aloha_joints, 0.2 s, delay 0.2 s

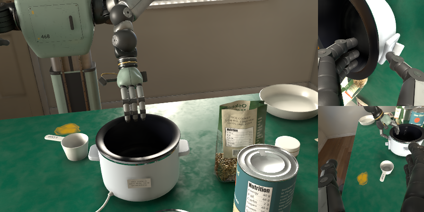R joints 81 49 -49 89 -70 45 152, 567 -111 361, -4 94 -33, 100 2 -8, 126, tips 0 -75 145, 23 74 147, 0 74 147, -23 74 147. L joints -53 142 47 99 -51 -2 150, 691 270 164, 53 2 -85, -85 -3 -53, 50, tips 0 37 145, 23 -32 147, 0 -30 147, -23 -33 147. Torso joints 738. Camera 1586 241 679, -87 10 -48, 14 99 -4
[-0.917, 2.472, 0.822, 1.722, -0.895, -0.039, 2.618, 0.39, 0.000, 0.037, 0.145, 0.023, -0.032, 0.147, 0.000, -0.030, 0.147, -0.023, -0.033, 0.147, 1.417, 0.860, -0.860, 1.547, -1.230, 0.792, 2.657, 1.00, 0.000, -0.075, 0.145, 0.023, 0.074, 0.147, 0.000, 0.074, 0.147, -0.023, 0.074, 0.147, 0.738]

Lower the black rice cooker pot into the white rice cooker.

[-0.860, 2.439, 0.826, 1.802, -0.934, -0.043, 2.650, 0.54, 0.000, 0.045, 0.145, 0.023, -0.046, 0.147, 0.000, -0.044, 0.147, -0.023, -0.046, 0.147, 1.415, 0.861, -0.859, 1.548, -1.229, 0.792, 2.658, 1.00, 0.000, -0.075, 0.145, 0.023, 0.074, 0.147, 0.000, 0.074, 0.147, -0.023, 0.074, 0.147, 0.738]
